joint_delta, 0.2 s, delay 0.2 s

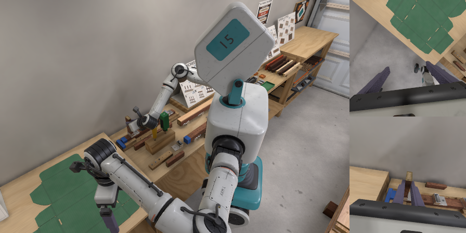R joints 100 2 -129 85 -130 79 -53, 634 -108 162, 74 -39 -55, -47 -88 0, 18. L joints 4 110 14 105 114 -101 38, 346 455 358, 0 0 -100, 33 -94 0, 128. Torso joints 356. Base. Camera 63 718 1020, 25 -72 -64, -95 -32 -1

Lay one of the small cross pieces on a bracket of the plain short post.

R481494491486489494509482 L498501501499501501500500 B500500500
